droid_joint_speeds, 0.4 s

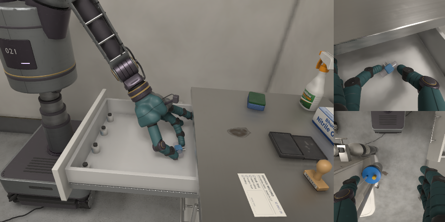R joints -23 46 -5 86 -18 57 -59, 725 23 381, 0 0 -100, 0 100 0, 202, tips 0 -119 232, 37 116 235, 0 116 235, -37 116 235. L joints 11 70 -49 108 4 -27 138, 491 764 28, 20 59 -78, 95 -32 0, 51, tips 0 41 232, 37 -165 206, 0 -38 235, -37 -165 206. Torso joints 234. Camera 1149 729 614, -84 -2 -55, -6 100 6

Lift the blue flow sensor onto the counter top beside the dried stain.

[0.00, 0.00, 0.00, 0.00, 0.00, 0.00, 0.00, 0.00, 0.000, 0.000, 0.000, 0.000, 0.000, 0.000, 0.000, 0.000, 0.000, 0.000, 0.000, 0.000, 0.00, 0.00, 0.00, 0.00, 0.00, 0.00, 0.00, 0.90, 0.000, -0.006, -0.002, 0.000, 0.002, 0.002, 0.000, 0.009, -0.002, 0.000, 0.002, 0.002, 0.000]
